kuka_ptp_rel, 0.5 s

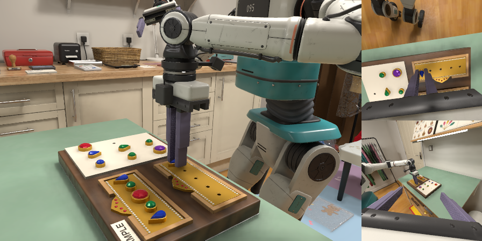R joints 31 45 4 120 -71 85 -8, 412 -151 327, 22 90 -39, 89 -35 -30, 128. L joints 61 60 -65 103 -103 93 -118, 447 320 55, 0 -1 -100, -37 93 0, 17. Torso joints 350. Base. Camera 572 832 300, -24 -93 -29, -97 24 3

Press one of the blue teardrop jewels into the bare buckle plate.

L: PTP_REL {A1 -0.28, A2 -0.05, A3 -0.14, A4 -0.13, A5 -0.28, A6 -0.33, A7 -0.06}
L: GRIP(31.9)
